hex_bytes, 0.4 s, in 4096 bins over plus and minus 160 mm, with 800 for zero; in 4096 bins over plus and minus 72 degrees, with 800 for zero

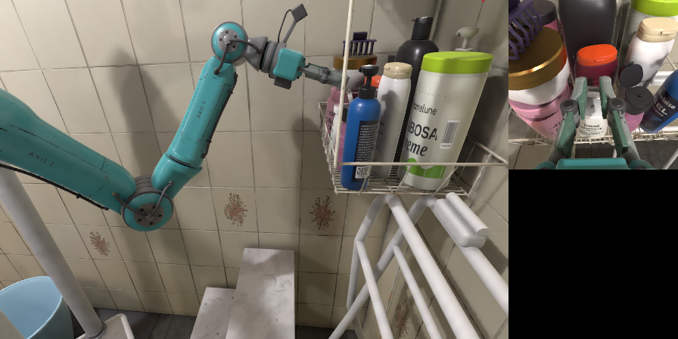R 168 118 569, 93 32 -16, -15 -4 -99, 15. Camera 1259, -3 49 87, 100 6 0

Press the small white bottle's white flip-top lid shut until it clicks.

86C7FF8D97E8708843FA3
